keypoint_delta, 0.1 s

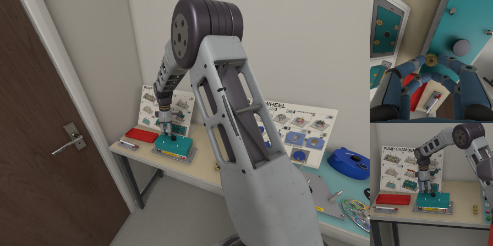R -104 440 583, 0 100 0, 5 0 -100, 20, tips 19 -18 147, 18 18 147, -18 7 142, -18 -7 142. Base. Head -18 33. Camera 541, 0 54 84, 100 0 0

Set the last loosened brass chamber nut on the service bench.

R500498498497500484503500515t500513495i500482493m500495499r500505499 B500500500 E501500
